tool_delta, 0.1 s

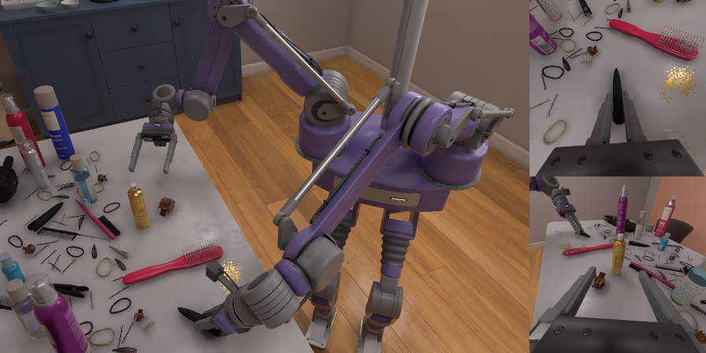R -308 663 880, -7 34 -94, -100 0 8, 80. L -123 742 477, -55 77 33, 51 0 86, 16. Camera 767, 0 62 79, 100 0 0

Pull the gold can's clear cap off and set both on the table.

R500500500 L498503503494500507497
